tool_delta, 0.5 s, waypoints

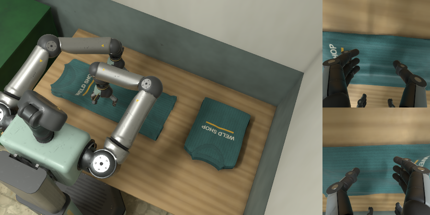R -202 1556 849, 0 100 -1, -93 1 37, 80, tips 0 -50 145, 23 48 146, 0 48 146, -23 48 146. L -151 1555 1018, 0 100 -1, 93 0 -38, 81, tips 0 50 145, 23 -48 147, 0 -48 146, -23 -48 146. Base. Camera 1671, 5 88 46, 100 -6 0

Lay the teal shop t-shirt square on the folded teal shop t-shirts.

R497508561500499504501t500500500i500500500m500500500r500500500 L505510562500500504501t500500500i500500500m500500500r500500500 B500500500
